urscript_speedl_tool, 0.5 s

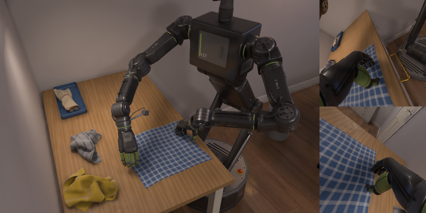R -145 870 778, 0 100 -1, 29 0 -96, 45, tips 15 17 124, 21 77 126, 4 77 125, -13 77 121, -28 80 109. L 104 869 906, 0 100 1, 54 1 -84, 45, tips 15 -17 124, 21 -77 126, 4 -77 125, -13 -77 121, -27 -79 109. Base. Camera 1672, -2 60 80, 100 4 0

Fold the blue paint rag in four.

speedl(in_tool([0.001, 0.000, 0.021, 0.00, 0.00, 0.00]), a=5) # right
rq_move(135) # right
set_thumb([0.000, 0.000, 0.000]) # right
set_index([0.000, 0.000, 0.000]) # right
set_middle([0.000, 0.000, 0.000]) # right
set_ring([0.000, 0.000, 0.000]) # right
set_little([0.000, 0.000, 0.000]) # right
speedl(in_tool([0.000, 0.000, 0.021, 0.00, 0.00, 0.00]), a=5) # left
rq_move(134) # left
set_thumb([0.000, 0.000, 0.000]) # left
set_index([0.000, 0.000, 0.000]) # left
set_middle([0.000, 0.000, 0.000]) # left
set_ring([0.000, 0.000, 0.000]) # left
set_little([0.000, 0.000, 0.000]) # left
set_base([0.000, 0.000, 0.000])
